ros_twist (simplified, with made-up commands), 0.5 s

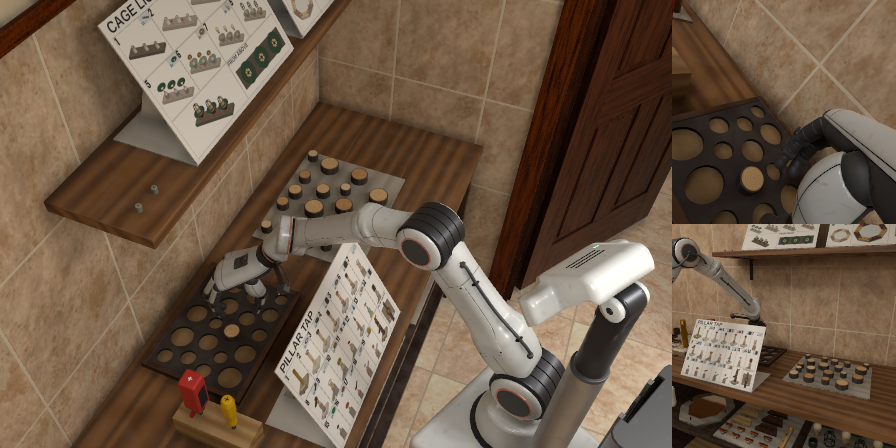R 725 222 86, 2 3 -100, 67 74 4, 61, tips 21 25 176, 34 107 178, 9 108 178, -14 57 90, -31 57 81. Base. Camera -177 746 1523, 49 -46 -74, -68 -73 1

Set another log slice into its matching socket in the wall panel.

twist: {linear: {x: 0.067, y: -0.221, z: 0.009}, angular: {x: -0.01, y: 0.00, z: -0.35}}
gripper: {position: 0.061}
thumb: {thumb_x: 0.000, thumb_y: 0.000, thumb_z: 0.000}
index: {index_x: 0.000, index_y: 0.000, index_z: 0.000}
middle: {middle_x: 0.000, middle_y: 0.000, middle_z: 0.000}
ring: {ring_x: 0.000, ring_y: 0.000, ring_z: 0.006}
little: {little_x: 0.001, little_y: -0.003, little_z: 0.005}
cmd_vel: {linear: {x: 0.000, y: 0.000}, angular: {z: 0.000}}
